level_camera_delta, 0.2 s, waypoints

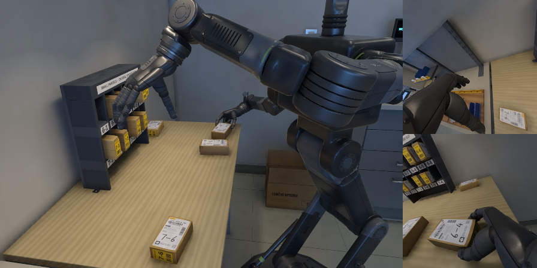R 116 578 1445, -32 58 -75, -92 0 39, 71, tips 15 4 125, 23 91 125, 6 91 125, -10 40 62, -21 40 56. L -126 208 585, 0 100 0, 94 0 33, 96, tips 15 12 123, 21 -106 124, 4 -106 125, -13 -107 122, -28 -104 102. Base. Camera 1412, -1 40 92, 100 3 0

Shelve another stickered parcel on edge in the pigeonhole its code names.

R498476495498505496485t501521499i499488500m500489499r500500497l500500499 L500500500 B500500500
